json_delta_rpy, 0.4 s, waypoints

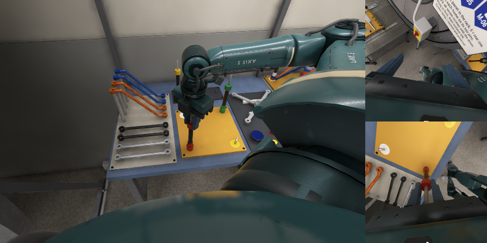R 338 -316 153, 0 0 -100, -100 -7 0, 24. L 108 322 525, 54 -2 -84, 9 -99 8, 110. Base. Head -42 48. Camera 88 -53 562, 50 -45 -74, -67 -74 0

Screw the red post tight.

{"right": {"position": {"x": 0.0, "y": -0.2, "z": 0.0}, "grip": 0.33}, "left": {"position": {"x": -0.4, "y": -0.5, "z": 0.0}}, "base": {"forward": 0.4, "left": -0.3, "turn_left": 0.0}, "head": {"pan": 0.1, "tilt": 0.0}}
